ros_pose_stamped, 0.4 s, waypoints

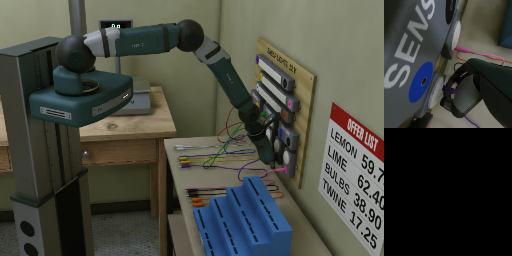R 569 455 88, 10 78 -62, 38 -61 -70, 0, tips 16 37 106, 18 57 109, 7 45 63. Base. Camera 879 -1002 854, -37 83 -41, 91 41 2
pose: {position: {x: 0.5688, y: 0.4552, z: 0.0882}, orientation: {x: -0.886, y: -0.152, z: -0.130, w: 0.417}}
gripper: {position: 0.0000}
thumb: {thumb_x: 0.0161, thumb_y: 0.0365, thumb_z: 0.1062}
index: {index_x: 0.0184, index_y: 0.0566, index_z: 0.1086}
middle: {middle_x: 0.0067, middle_y: 0.0448, middle_z: 0.0627}
base: {forward: 0.0000, left: 0.0000, turn_left: 0.000}

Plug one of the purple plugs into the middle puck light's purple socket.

pose: {position: {x: 0.5773, y: 0.4608, z: 0.0903}, orientation: {x: -0.884, y: -0.155, z: -0.134, w: 0.419}}
thumb: {thumb_x: 0.0211, thumb_y: 0.0589, thumb_z: 0.0899}
index: {index_x: 0.0236, index_y: 0.0344, index_z: 0.0915}
middle: {middle_x: 0.0066, middle_y: 0.0439, middle_z: 0.0640}
base: {forward: 0.0003, left: 0.0000, turn_left: -0.001}
